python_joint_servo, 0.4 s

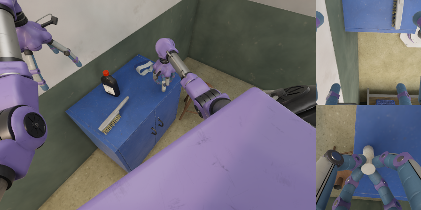R joints 30 22 62 56 -114 46, 634 -478 84, 1 -1 -100, 95 -31 1, 19, tips 0 -19 177, 18 5 177, -7 20 177, -20 -4 178. L joints 67 -19 48 58 -155 146, 736 37 405, 0 0 -100, -42 -91 0, 195, tips 0 110 179, 110 0 179, 0 -110 179, -110 0 179. Camera 78 -40 839, 47 -33 -82, -57 -82 0
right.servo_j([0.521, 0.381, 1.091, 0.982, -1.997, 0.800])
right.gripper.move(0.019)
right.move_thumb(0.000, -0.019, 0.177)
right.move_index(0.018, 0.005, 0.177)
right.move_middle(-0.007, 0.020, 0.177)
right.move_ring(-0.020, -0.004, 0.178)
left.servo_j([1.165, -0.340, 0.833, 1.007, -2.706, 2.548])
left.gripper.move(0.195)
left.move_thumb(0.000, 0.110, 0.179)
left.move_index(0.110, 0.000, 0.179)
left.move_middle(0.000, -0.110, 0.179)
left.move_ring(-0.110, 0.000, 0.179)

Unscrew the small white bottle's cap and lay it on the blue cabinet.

right.servo_j([0.517, 0.376, 1.062, 0.966, -1.970, -0.004])
right.gripper.move(0.004)
right.move_thumb(0.000, 0.004, 0.163)
right.move_index(-0.014, 0.000, 0.154)
right.move_middle(0.000, -0.013, 0.155)
right.move_ring(0.015, 0.000, 0.154)
left.servo_j([1.169, -0.340, 0.824, 0.998, -2.694, 2.539])
